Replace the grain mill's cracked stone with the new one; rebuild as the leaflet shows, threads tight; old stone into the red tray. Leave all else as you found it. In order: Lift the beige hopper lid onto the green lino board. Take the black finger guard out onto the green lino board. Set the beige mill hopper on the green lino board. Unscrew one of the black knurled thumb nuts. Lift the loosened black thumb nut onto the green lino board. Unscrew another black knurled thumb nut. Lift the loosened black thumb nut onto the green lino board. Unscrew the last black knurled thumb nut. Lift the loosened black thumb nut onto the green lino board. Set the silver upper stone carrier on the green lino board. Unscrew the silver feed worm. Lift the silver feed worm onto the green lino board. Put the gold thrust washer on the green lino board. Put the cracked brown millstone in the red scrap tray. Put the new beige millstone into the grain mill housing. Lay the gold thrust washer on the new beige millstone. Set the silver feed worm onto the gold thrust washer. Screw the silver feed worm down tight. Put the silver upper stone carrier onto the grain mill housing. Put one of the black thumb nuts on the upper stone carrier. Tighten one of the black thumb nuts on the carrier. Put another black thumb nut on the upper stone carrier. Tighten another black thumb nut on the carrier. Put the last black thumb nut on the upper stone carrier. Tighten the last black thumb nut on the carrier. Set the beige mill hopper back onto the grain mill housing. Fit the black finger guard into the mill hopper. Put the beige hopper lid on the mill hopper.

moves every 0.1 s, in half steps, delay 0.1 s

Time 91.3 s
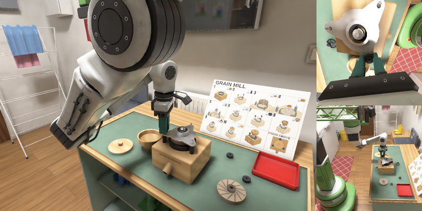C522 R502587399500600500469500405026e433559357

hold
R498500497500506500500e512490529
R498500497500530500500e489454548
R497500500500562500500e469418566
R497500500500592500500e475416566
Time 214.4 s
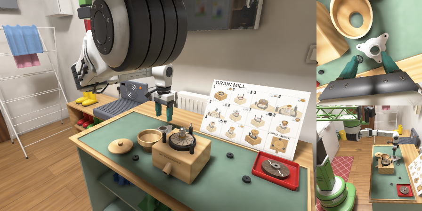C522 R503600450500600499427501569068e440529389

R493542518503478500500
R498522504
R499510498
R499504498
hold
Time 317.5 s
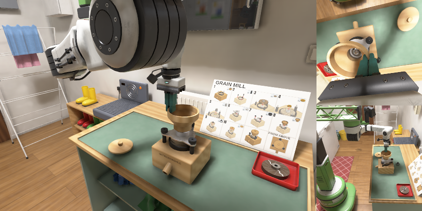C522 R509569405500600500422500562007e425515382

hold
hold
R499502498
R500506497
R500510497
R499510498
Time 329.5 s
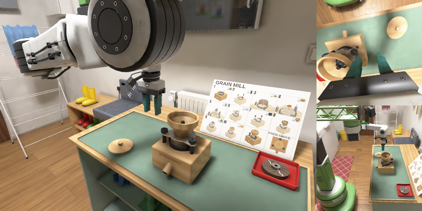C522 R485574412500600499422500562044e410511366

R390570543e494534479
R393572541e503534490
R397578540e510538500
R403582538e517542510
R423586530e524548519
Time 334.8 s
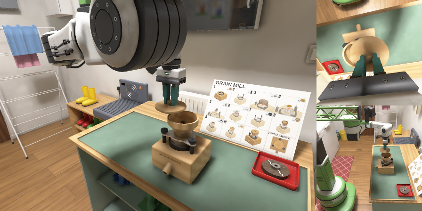C522 R514560399499600500422499562023e428506387

R545526476
R516520491
R499512498
R497508500
hold
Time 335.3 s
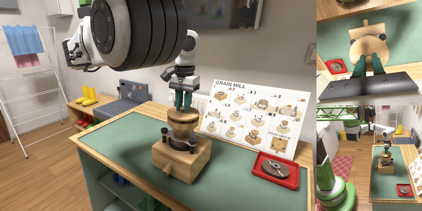C522 R520565397500600500422500562023e433510391

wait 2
R499500498
R499504498
R500506497
R499508498
R498508497
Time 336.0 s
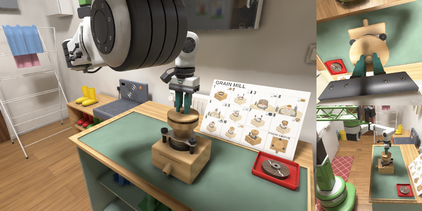C522 R520566397500600500422500562023e434511391

R498508497
R499506498
R499506498
R500506497
hold
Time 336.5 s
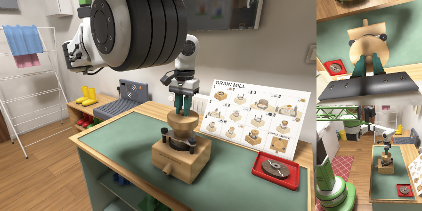C522 R519568397500600500422500562023e433512390

hold
R499500498
R499500498502498499521
hold
R500500497500500500500
hold
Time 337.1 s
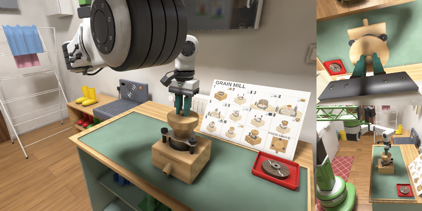C522 R520568397500600500421500562023e433512390

hold
hold
hold
hold
R499494498
R498474497
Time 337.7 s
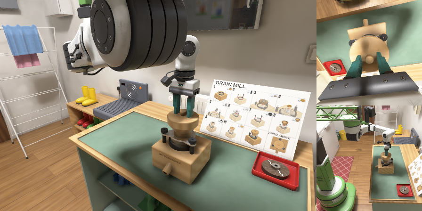C522 R520568397500600500421500562044e434512391

R496448495500500500540
R490420487500500500540e524492519
R481408474500500500540e519492516
R464422452499498498540e501500502
R452446436500498500540e490508493
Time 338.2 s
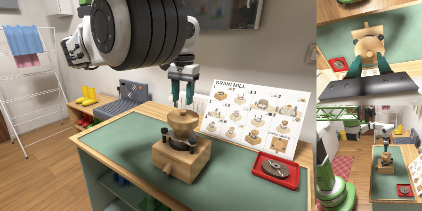C522 R517551393500600501421500562053e431507390

R456470441500500500536e488500491
R469488458e496496498
R483498478e509498508
R493500490e520508517
Re526510521
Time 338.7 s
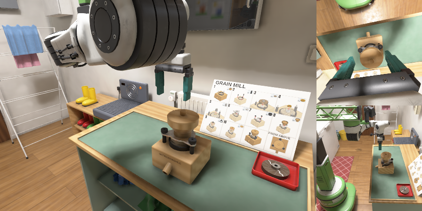C522 R509546383500600501421499561094e425506385

hold
hold
hold
hold
hold
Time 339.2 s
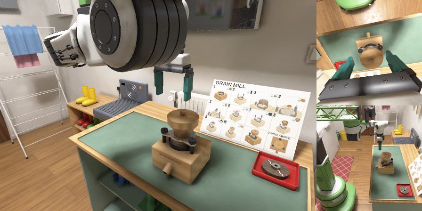C522 R509546383500600500421500561094e425506385

hold
hold
hold
hold
hold
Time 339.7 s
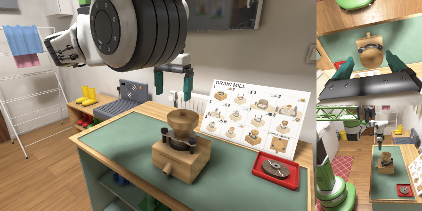C522 R509546383500600500421500561094e425506385

done
